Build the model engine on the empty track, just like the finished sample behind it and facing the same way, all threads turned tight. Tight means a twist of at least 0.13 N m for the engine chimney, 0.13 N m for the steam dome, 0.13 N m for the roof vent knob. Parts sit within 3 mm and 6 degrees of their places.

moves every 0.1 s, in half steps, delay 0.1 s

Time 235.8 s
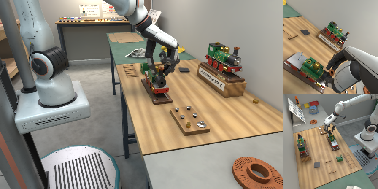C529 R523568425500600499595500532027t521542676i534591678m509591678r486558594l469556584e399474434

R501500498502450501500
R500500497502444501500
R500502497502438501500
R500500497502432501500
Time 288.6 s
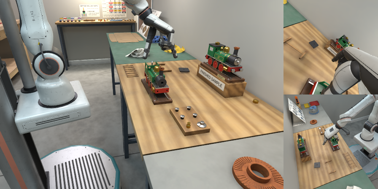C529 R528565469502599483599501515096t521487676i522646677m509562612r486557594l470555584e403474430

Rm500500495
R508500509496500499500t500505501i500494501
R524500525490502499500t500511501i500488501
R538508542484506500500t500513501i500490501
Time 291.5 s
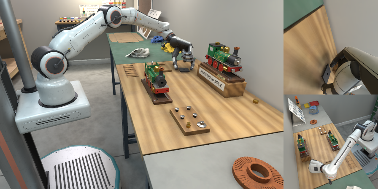C529 R570597511498571429600500496044t521521677i522612678m509562605r486557594l470555584e465523486

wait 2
Rt501503500i500497500
Rt501505500i500495500
hold
Rt501505500i500495500
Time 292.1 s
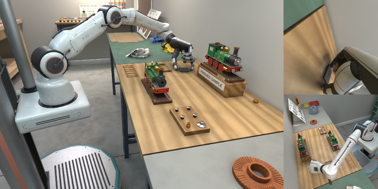C529 R570597512498571429600499496041t520523677i521609678m509562605r486557594l470555584e465523486

Rt501505500i500495500
Rt501505500i500494500
Rt501505500i500494500
Rt502502500i501497500
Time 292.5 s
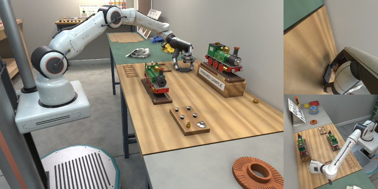C529 R570597511498571429600499496035t520527677i521605678m509561605r486557594l470555584e465523486

Rt502506499i501494499m500500498r500500498l500501499
Rt502508499i501492499m500499495r500500496l501500496
R498498496r500500496l501501496
R494482492t501508499i501492499m500500495r500500496l501501496
R486462486500498500500m500500495r500500496l501501496
R468450470501496498500m500500496r500501496
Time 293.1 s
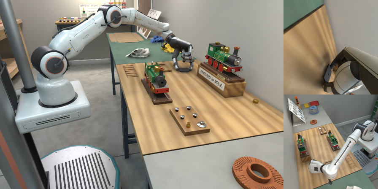C529 R570596511498571429600500496033t521528677i521604678m509561600r486557589l470556580e464522485

R447448451500494500500t501505499i501495499m500500496r500501496l500501497
R436446439500492500500t500504500i500496500m500500496r499501496l500501497
R442452444500492500500t500500501i499499501m500501510r499500509l500498508
R467472467t500501501i499499501
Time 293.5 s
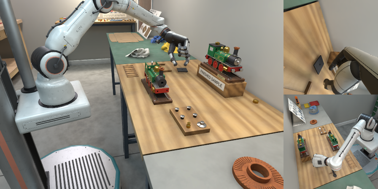C529 R559584500503571430600498502018t522538676i522594677m509561594r486558584l470558576e451498473

Rt500502501i500497501r500500508
Rt500504500i500495500
Rt500505500i500494500
Rt500505500i500494500
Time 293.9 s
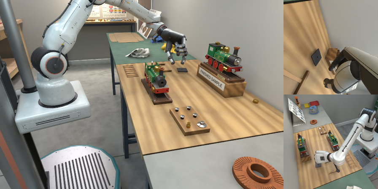C529 R557582498503571429600499504016t522539677i522592678m509562605r486557594l470555585e450497473

Rt500504500i501494500
Rt500504500i501494500
Rt500504500i501494500
Rt499504500i500494500
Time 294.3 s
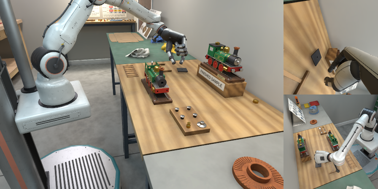C529 R557582498503571429600499503007t522545677i523585679m509562605r486557594l470555585e450497473

Rt499504500i500494500
Rt500505500i501494500
Rt500505500i501494500
R502500501t500501500i499505499
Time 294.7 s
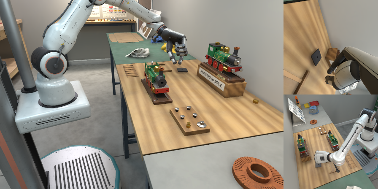C529 R557582498503571429600499503000t521551677i523576679m509562605r486557594l470555585e450497473

R513508513500502500500t500493500i498513500
R527518527500504500500t500487500i498518500
R539528543500504500500t500483500i499517500
R544532550500506500500t500483500i499518500
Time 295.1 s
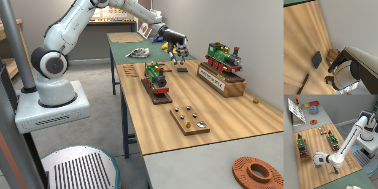C529 R560584501502571429600499502008t521545677i522587678m509562605r486557594l470555585e454502476

R535536539t500483500i499518500
R519532521t500487500i500513500
R508516506501500498500
hold
